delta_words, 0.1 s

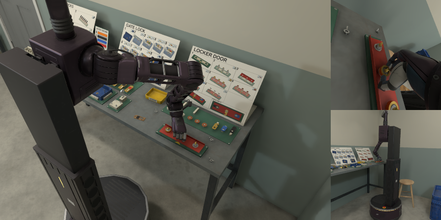R 79 981 851, 0 100 0, 24 0 -97, 17, tips 13 19 90, 14 60 91, 5 37 62, -8 34 56, -18 33 50. Base. Camera 1803, 0 68 73, 100 0 0

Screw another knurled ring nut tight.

R right 0 cw 1 open 1t500500501i500500501m500500500l501500500 B500500500
